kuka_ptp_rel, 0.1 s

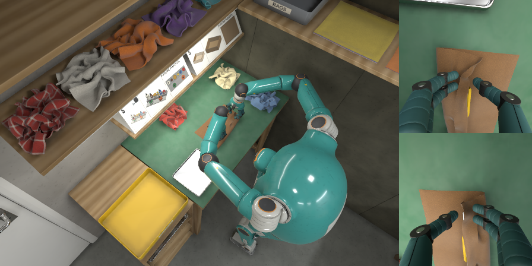R joints 64 64 -62 98 -104 79 46, 483 -282 36, 7 0 -100, -100 -1 -7, 26, tips 0 -22 145, 12 21 146, -12 21 147. L joints 85 9 -71 64 -110 85 71, 479 -98 38, 7 0 -100, 100 0 7, 26, tips 0 22 145, 12 -21 146, -12 -21 147. Torso joints 478. Base. Camera 65 607 1422, 31 -41 -86, -78 -62 1

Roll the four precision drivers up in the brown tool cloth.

R: PTP_REL {A1 -0.35, A2 0.37, A3 0.14, A4 1.75, A5 -1.05, A6 -0.66, A7 1.49}
R: GRIP(30.1)
R: SET_thumb({thumb_x 0.0, thumb_y -1.9, thumb_z 0.0})
R: SET_index({index_x 0.0, index_y 1.9, index_z 0.0})
R: SET_middle({middle_x 0.0, middle_y 1.9, middle_z 0.0})
L: PTP_REL {A1 -0.03, A2 0.27, A3 -0.37, A4 1.09, A5 -0.87, A6 -0.36, A7 0.99}
L: GRIP(30.0)
L: SET_thumb({thumb_x 0.0, thumb_y 1.9, thumb_z 0.0})
L: SET_index({index_x 0.0, index_y -2.4, index_z 0.0})
L: SET_middle({middle_x 0.0, middle_y -2.8, middle_z 0.1})
